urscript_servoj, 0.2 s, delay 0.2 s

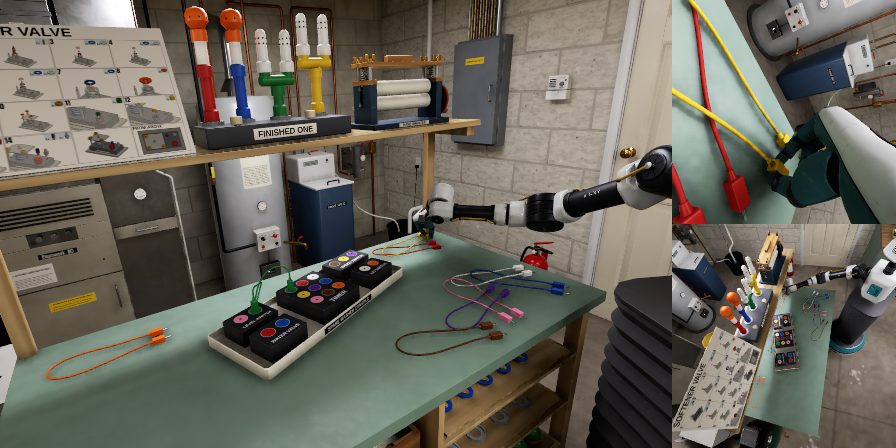R joints 22 57 56 14 -65 25, 352 -794 20, -34 -25 -91, 60 -80 0, 2, tips 15 34 124, 16 58 126, 7 44 66, -9 41 58, -21 40 53. Torso joints 326. Base. Camera 741 542 547, -3 -95 -32, -100 5 -6
servoj([0.3792, 0.9922, 0.9763, 0.2483, -1.1400, 0.4447])
rq_move(250)
set_thumb([0.015, 0.034, 0.124])
set_index([0.016, 0.058, 0.126])
set_middle([0.007, 0.044, 0.066])
set_ring([-0.009, 0.041, 0.058])
set_little([-0.021, 0.040, 0.053])
set_torso([0.326])
set_base([0.000, 0.000, 0.0000])

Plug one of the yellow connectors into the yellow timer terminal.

servoj([0.3363, 1.0798, 1.2032, 0.5033, -1.3738, 0.1899])
rq_move(255)
set_thumb([0.016, 0.039, 0.123])
set_index([0.017, 0.052, 0.124])
set_ring([-0.010, 0.042, 0.058])
